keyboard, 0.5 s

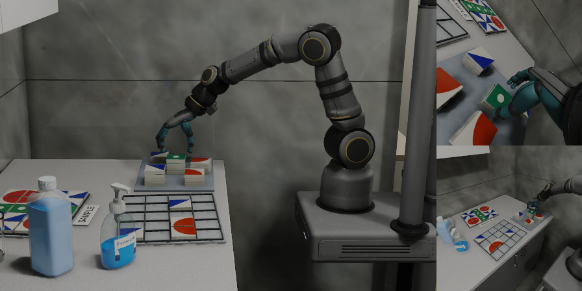R -110 505 1731, 0 100 0, -100 0 -1, 60, tips 13 3 105, 17 76 106, 4 75 105. Base. Camera 1490, 0 27 96, 100 -1 0

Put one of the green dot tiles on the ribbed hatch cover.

> f7
